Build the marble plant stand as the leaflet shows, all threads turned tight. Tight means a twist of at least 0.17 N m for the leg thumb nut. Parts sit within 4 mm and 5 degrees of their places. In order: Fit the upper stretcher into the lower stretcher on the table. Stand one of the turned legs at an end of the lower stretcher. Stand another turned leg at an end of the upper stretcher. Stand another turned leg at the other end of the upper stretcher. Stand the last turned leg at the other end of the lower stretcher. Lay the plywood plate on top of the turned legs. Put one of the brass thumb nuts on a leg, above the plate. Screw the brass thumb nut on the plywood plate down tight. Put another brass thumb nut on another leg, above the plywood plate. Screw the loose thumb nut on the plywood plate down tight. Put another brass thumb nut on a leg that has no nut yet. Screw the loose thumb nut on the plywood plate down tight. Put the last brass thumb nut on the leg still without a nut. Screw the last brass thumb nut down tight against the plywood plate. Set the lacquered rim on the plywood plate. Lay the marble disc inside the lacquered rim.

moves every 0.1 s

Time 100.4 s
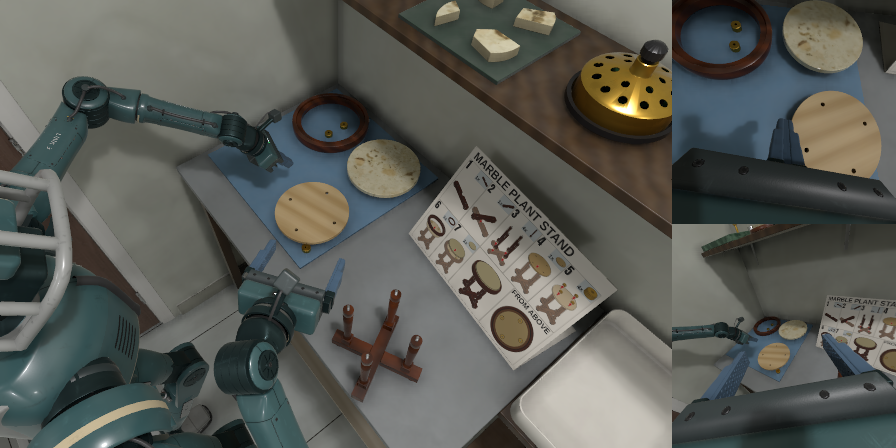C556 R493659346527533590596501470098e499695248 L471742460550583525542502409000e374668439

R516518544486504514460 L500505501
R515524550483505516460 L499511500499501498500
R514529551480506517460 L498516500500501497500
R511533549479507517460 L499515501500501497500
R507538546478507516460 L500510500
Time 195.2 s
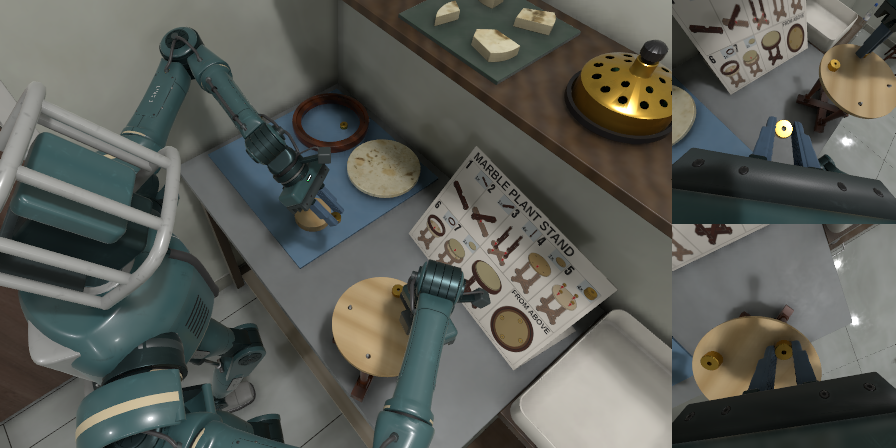C556 R543713331500600500533500405023e514660262 L503705391560577476463500407022e424656463

R500500499500529499500
R500500500499530500500
R500500500499530500500
R500500500499529500500
R500500500499529499500
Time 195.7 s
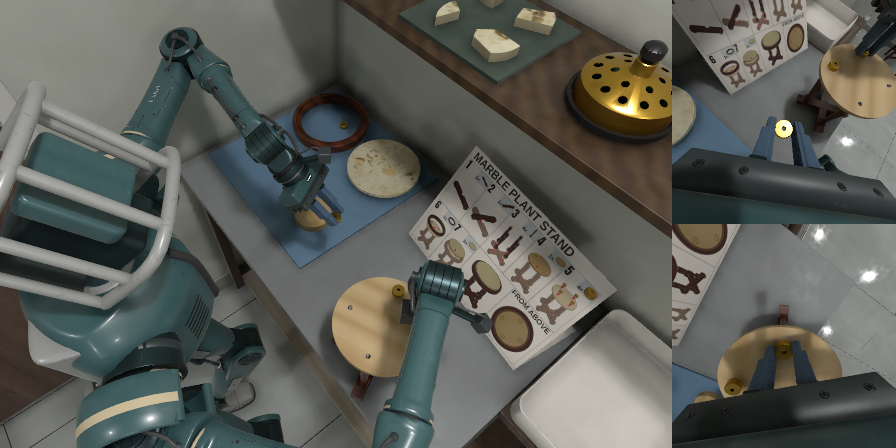C556 R543713331500600500480500402023e514659262 L503705391560577476463500407022e424656463

R500500500499530499500e499494501
R500500500499530499500
R500500500500528500500
R500500500500500500500
hold
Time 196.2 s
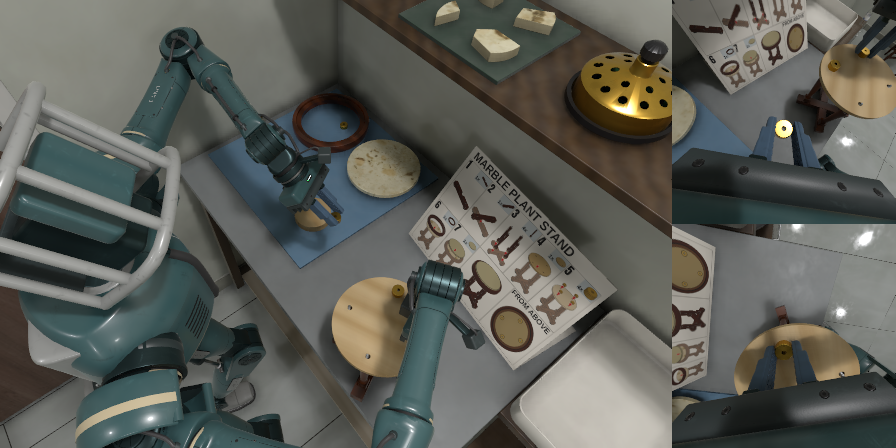C556 R543713331500600500453500412023e514658262 L503705391560577476463500407022e424656463

hold
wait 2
R500500500500500500490
R500501500500507500500
R500501500500514500500
R500502500500512500500
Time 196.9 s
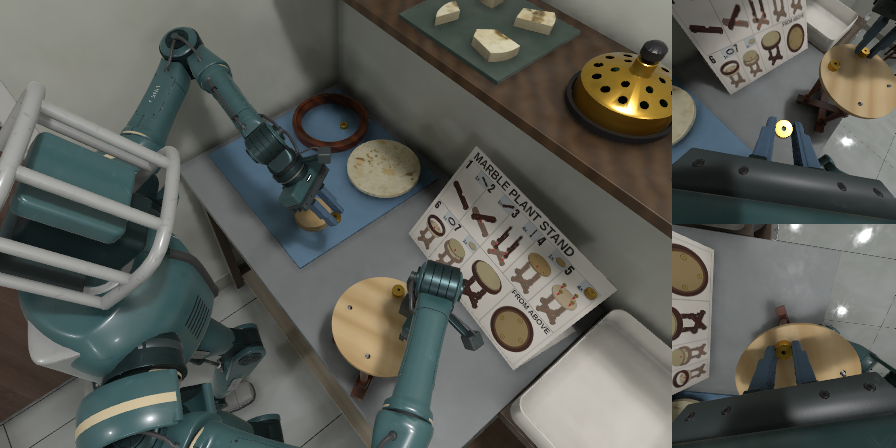C556 R543713331500600500445500417022e514658262 L503705391560577476463500407022e424656463

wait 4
R500500500500500500500
hold
hold
hold
R500500500500501500516 L501498492500501503500
R500499500500502500500 L503497482501502507500
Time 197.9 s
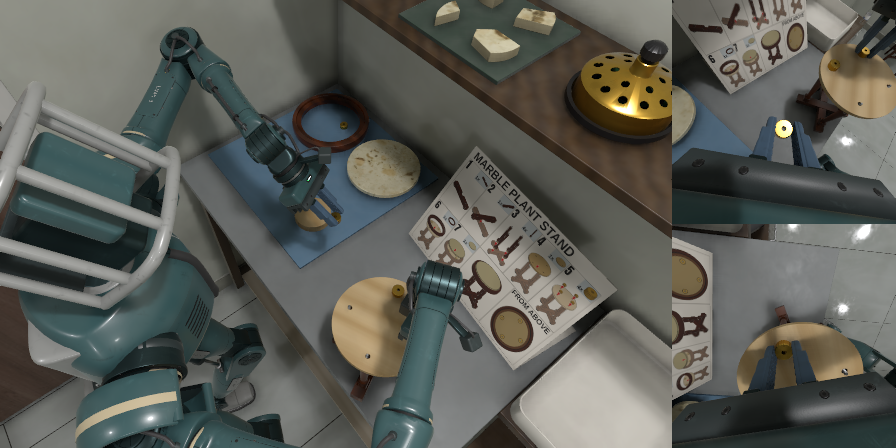C556 R543713331501600500443500418025e514658262 L503705390558578476463499407022e425655463

R500491500500501500500 L505495468502503512500
R501481500500497500500 L505494456502503515500
R500474500500486500500 L502495448501503513500e549476463
R498475499500475499500 L499497446500502507500e542480462
R496481499500462499500 L497503445499500497500e536484463
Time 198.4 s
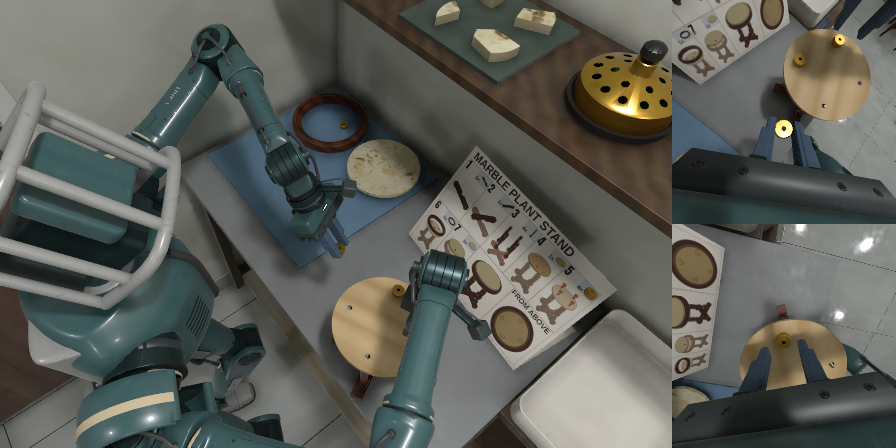C556 R543704331501600500459501409038e513655262 L505703368540588476459494409022e448644447

R496488499500453498500 L496510447498497488500
R497493499500449498500 L497516456498497484500
R497495500499450498500 L499519469498497486500
R496495500499450498500 L501516485498498492500
R495495500499447498500 L501511494
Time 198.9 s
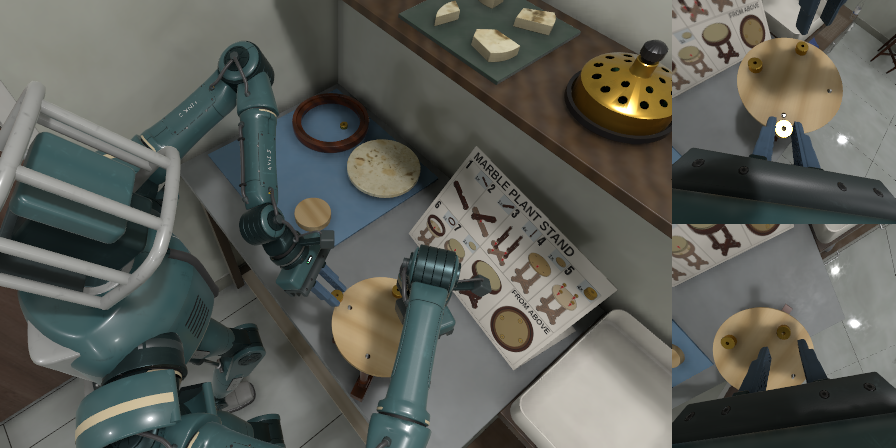C556 R541699330505600502544500410038e513655260 L504710349559577477463500407022e462643432

R495495499498446498500 L501505499499500499500
R494495498497445498500
R493496498497445497500e498500495
R491497497497445497500e497499493
R490497497497447498500
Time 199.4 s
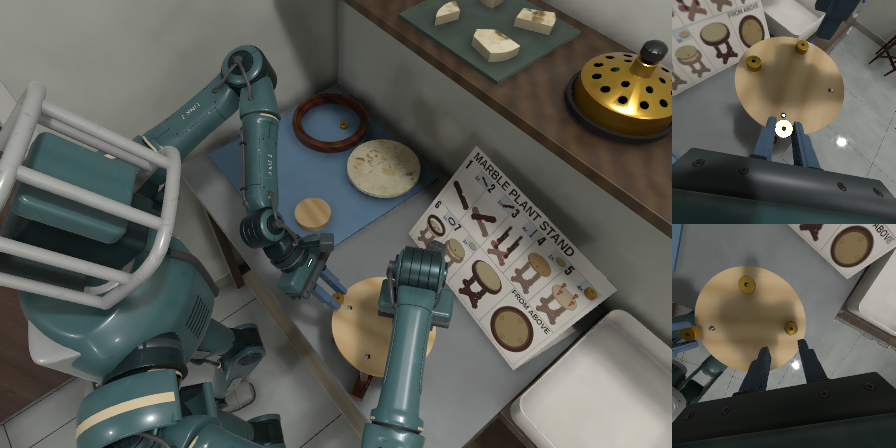C556 R537697329508600503599492487038e512656257 L504711348560576476463500407022e463645432

R488498496497448499500
R486499495497449499500
R484500494496450499500
R481500493496450499500
R479501493496449500500e496501490
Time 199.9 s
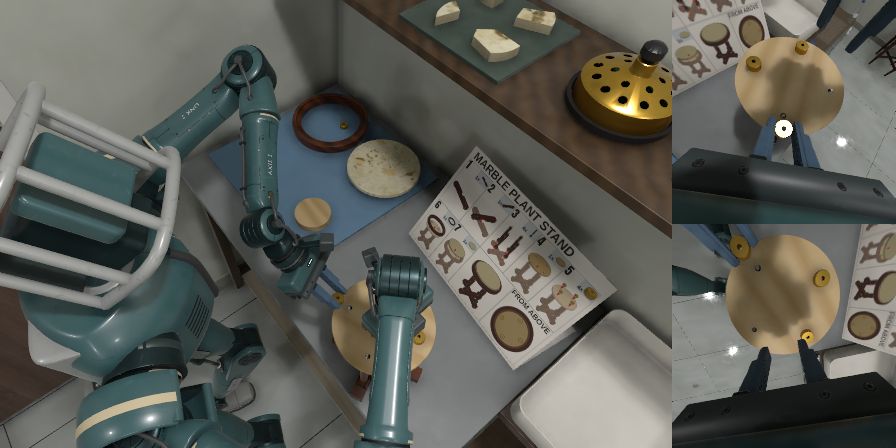C556 R529697326508600505570491571038e511658252 L504711348560576476463500407022e463645432

R477502491496449501500
R475503490496449501500
R473503490496448501500
R471503489496446501500
R468503488496444502500
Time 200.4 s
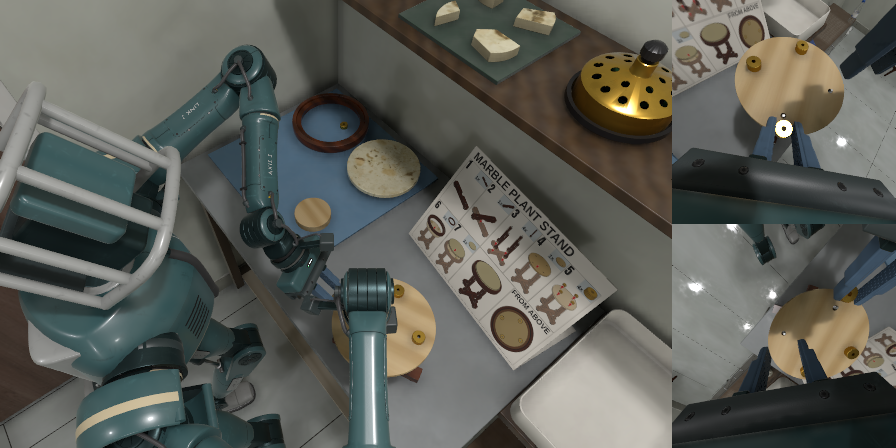C556 R516698321505600503484498599038e509661247 L505711348560576476463500407022e463645432

R467503487496445502500e495502489
R467503487497446503500
R469502487498451503500
R475502490499462502500
R483502493499475501500
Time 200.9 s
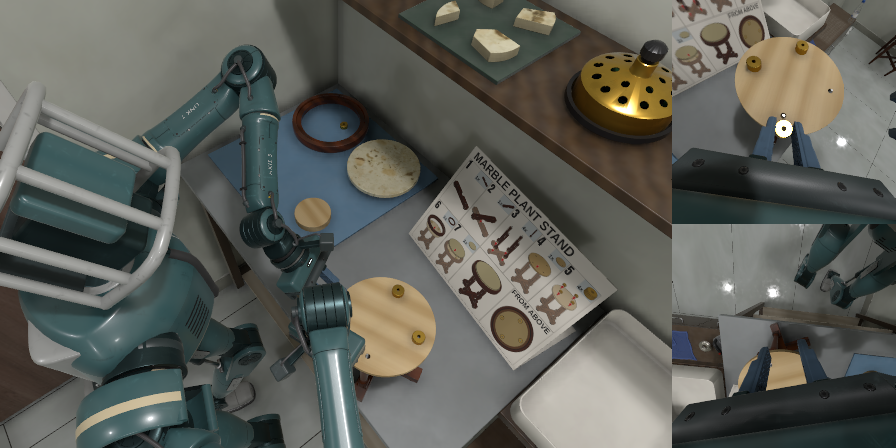C556 R500699315501600501413500549038e507663242 L505711348560576476463500407022e463645432

R492501497499488501500
hold
hold
R500500500
hold
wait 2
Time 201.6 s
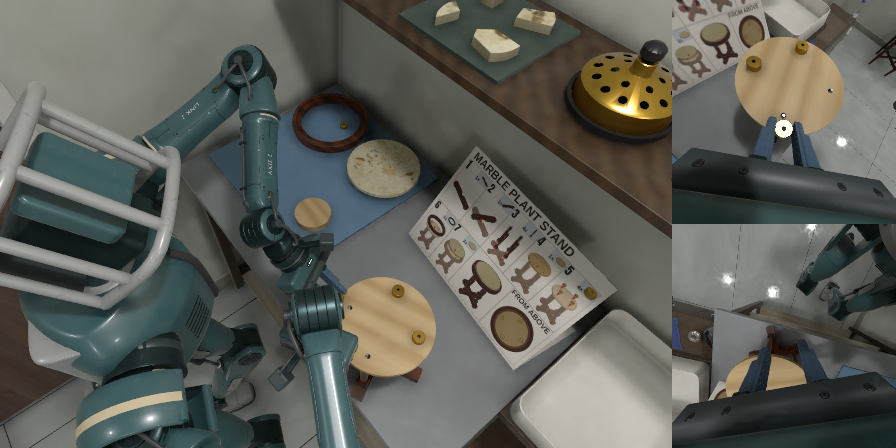C556 R498700314500600500408500540038e507664242 L504711348560576476463500407022e463645432

L504500499
L508501498
L512503496
L514504495
L511503496
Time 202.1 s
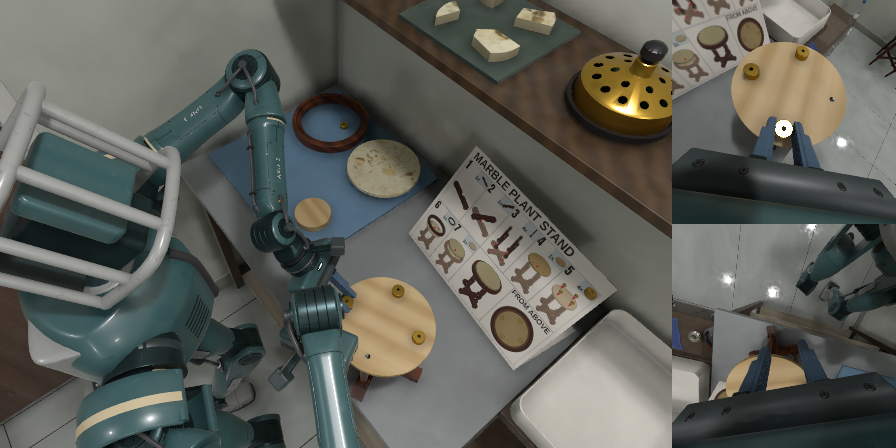C556 R498700314500600500408500540038e507664242 L510712347560577476463500407022e464646431

L506502498
hold
hold
L500500500
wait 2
L500501500
hold
L500503500
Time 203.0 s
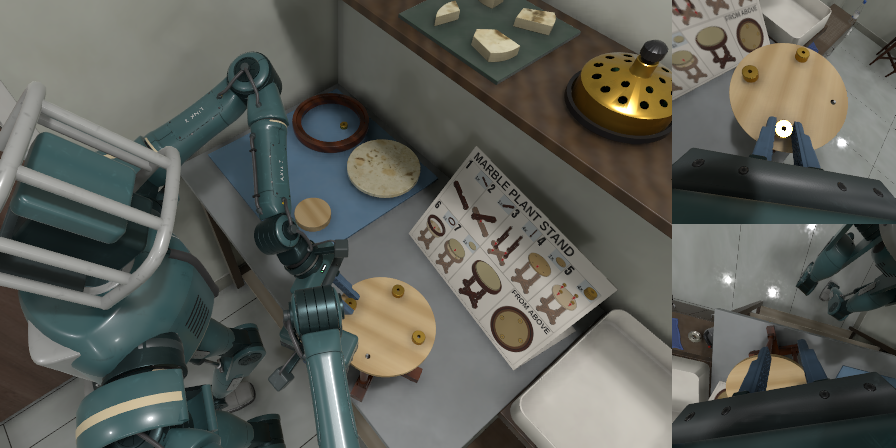C556 R498700314500600500408500540038e507664242 L511713346560576476463500407022e465646430

L500505500
L500506500
L500500500
hold
hold
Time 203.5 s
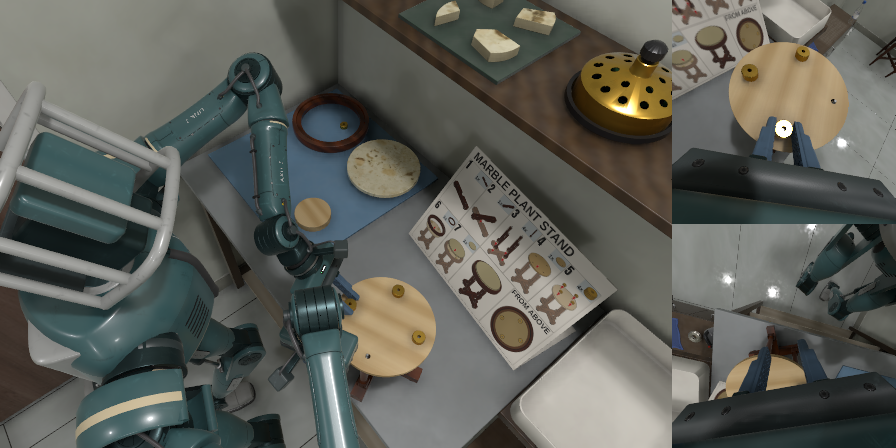C556 R498700314500600500408500540038e507664242 L511714346560576476463500407022e465647430

hold
hold
hold
L499500500501506500500
L499500500501512500500
L500499500500514500500
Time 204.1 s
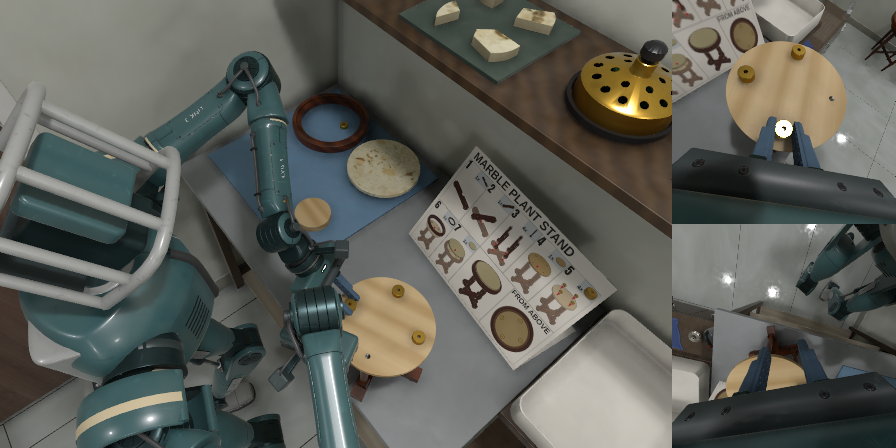C556 R498700314500600500408500540038e507664242 L510714346558576473458500409022e464647432

L500499500500513500500
L500498500501508500500
L500497500
hold
L500497500500501499500
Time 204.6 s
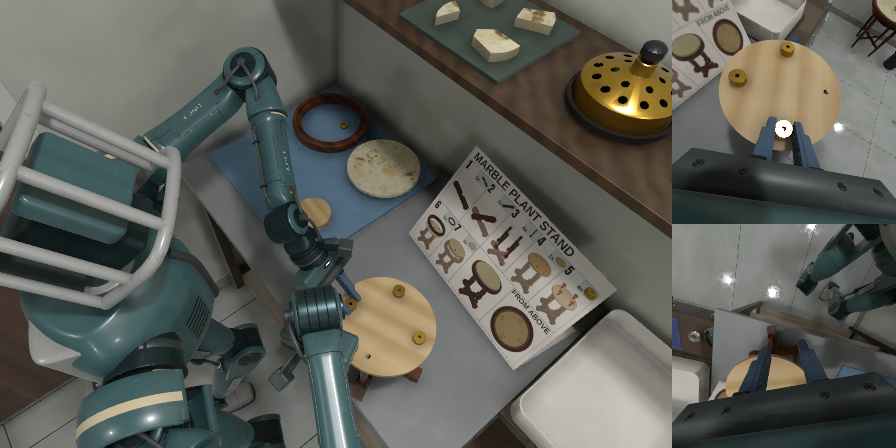C556 R498700314500600500408500540038e507664242 L510714346553577465445500417022e462647434

hold
hold
hold
hold
L499500500500500499516
hold
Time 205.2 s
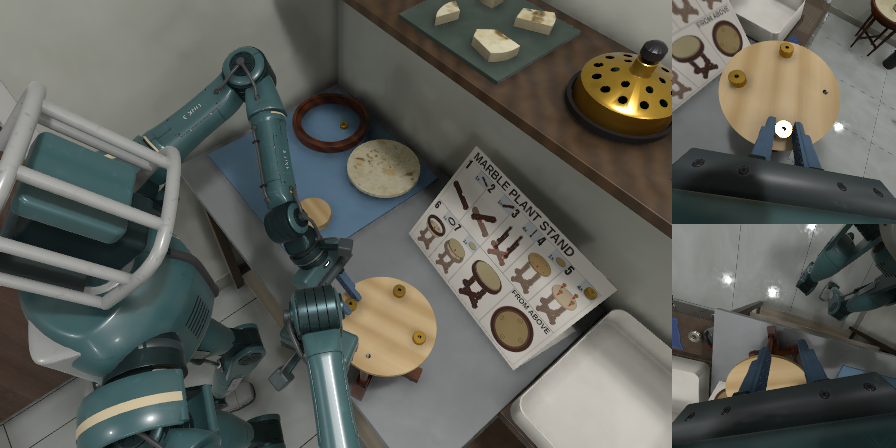C556 R498700314500600500408500540038e507664242 L510713346553577464444500417028e462647435

hold
L499498501
R501501502500500500497 L498494503500500500506
R503503510502500501500 L496485511500500501500
R507505521504501502500 L496480522
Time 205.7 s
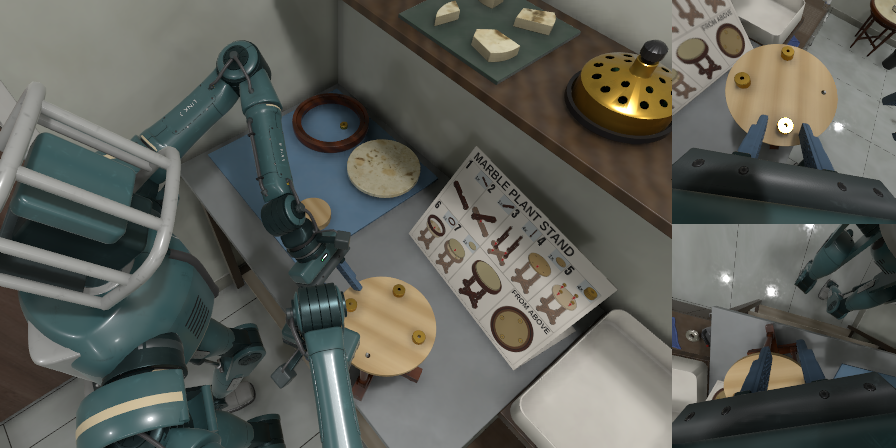C556 R499701317499600502408498540035e507664243 L509709349553577464444500417044e460645437

R513508537506502503500 L500482538500500502500
R518512550507502503500 L505489552501499502500
R522514556502501501500 L508495564501497502500
R523513554496499498500e518497558 L508499569502494503500e458510533
R519510542494499496500 L508501570502491503500e461511527
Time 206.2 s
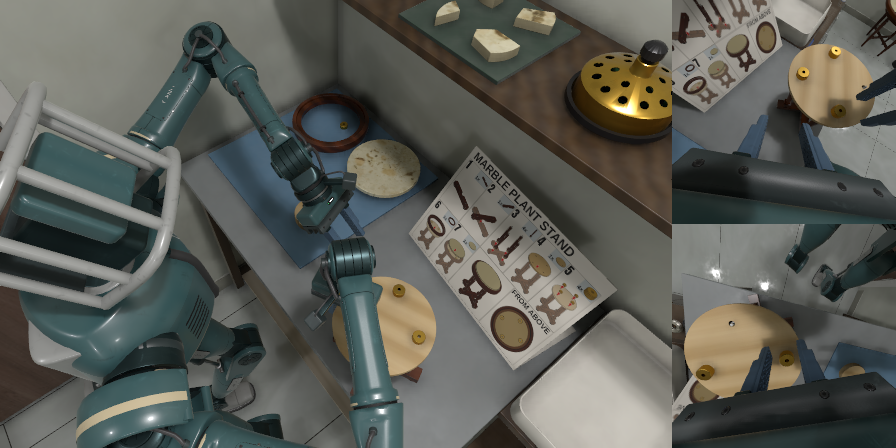C556 R508706340496600505409495541035e516666264 L511705375551579468448499415044e440646453

R512507525495499496500 L507504567502487502500e465510521
R506504511 L505507566502483502500e467510518
R503501503499500499500 L504508566503479501500e471510514
L503509567503476501500e475509511
R500500500 L502511568503473501500e478509509
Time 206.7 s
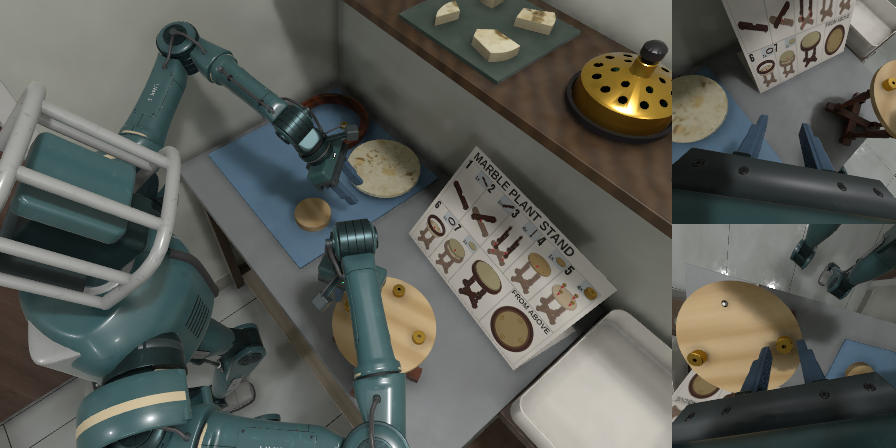C556 R511708346500600500409500541035e517665273 L513709414557582491482501402044e423652462

L501513568503471500500e482509507
L500515568503469499500e486510506
L498517569503468499500e489509505
L497518568502469499500e494509503
L496519568502470498500
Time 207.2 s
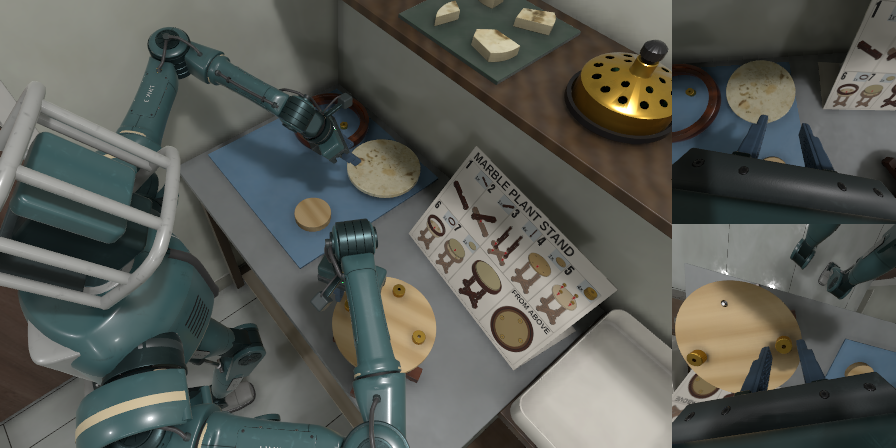C556 R511708347500600500409500541035e517665273 L513717449553581526537506407044e416657465

L495521567502472498500e496517504
L494524567502474498500
L494524566501478498500
L494524563500482498500
L494525560500486497500
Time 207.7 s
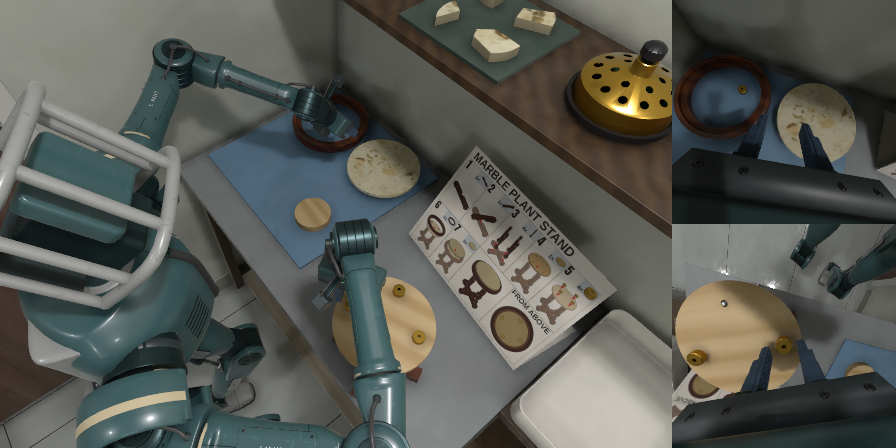C556 R511708347500600500409500541035e517665273 L509729483541578547571505429044e415665467

L494528561500488497500
L494531563500491497500
L494531561500494497500
L495531555500496497500
L497530542500497498500
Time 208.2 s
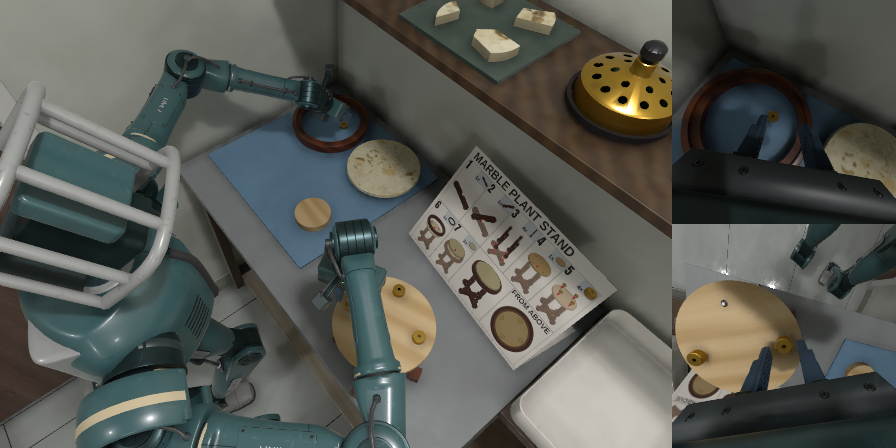C556 R511708347500600500409500541035e517665273 L506746514538577552580501440044e418672467

L500529528500499498500
L502523514
L503516505
L503507500500500500500
hold
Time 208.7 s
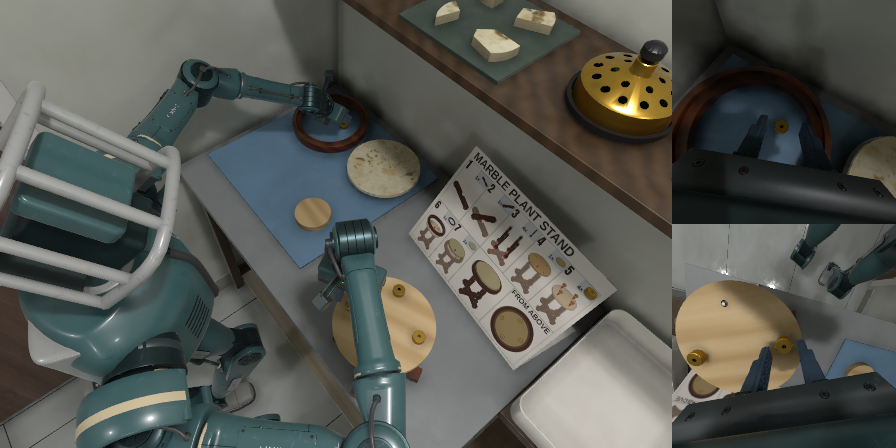C556 R511708347500600500409500541035e517665273 L506754520538576552580500440044e424677465

hold
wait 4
R500503500 L500503501
R500506500 L501508502
R500509500 L504515504
R500511500 L505520505
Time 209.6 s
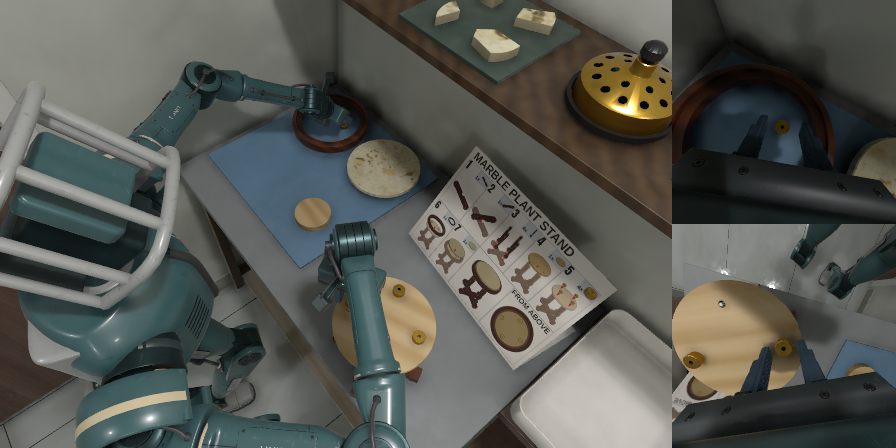C556 R511710347500600500409500541035e517666273 L507758520538576552580500440044e426679465

R500509500 L504520505
R500506500500500500484 L502518503
R500503500 L501512501
R500501500500504500500 L500507500500500500460
R500500500500524500500 L500502500500500500460
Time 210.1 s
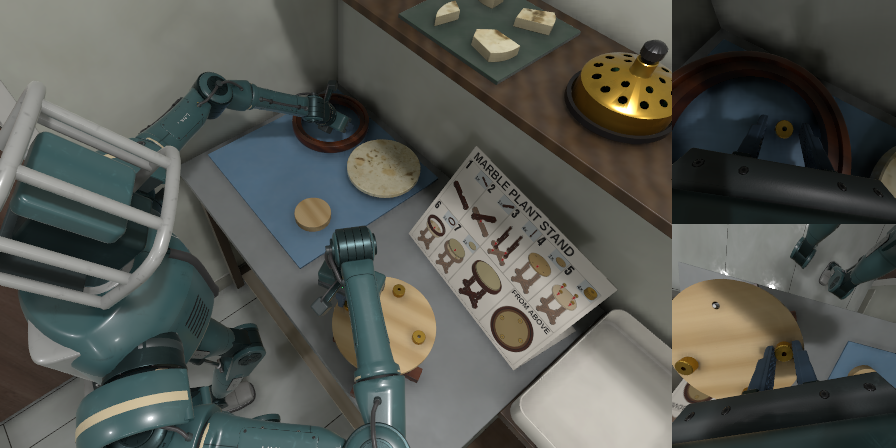C556 R511713347500600500410500543024e518668273 L508765522538576552580500440044e430684463

R500500500500546499500 L500500500500500500460
R500500500500559499495 L500500500500500500465
R500500500500562499500
R501500500500562499500e499492500
R501500500500561499500 L500500500
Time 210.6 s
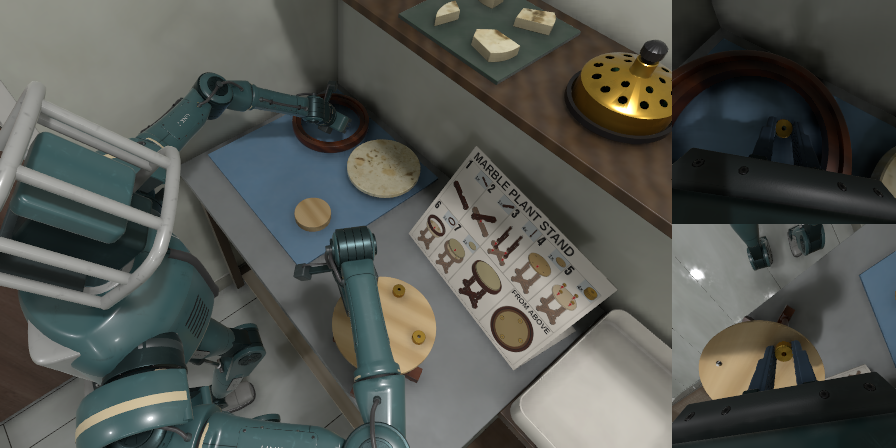C556 R511713347500600500484500599023e517666273 L508765522538576552580500440022e430684463

R501500500500562499500
R500500500500561499500
R500500500499562499500
R500500500499561499500
R500500500500561499500e499492499
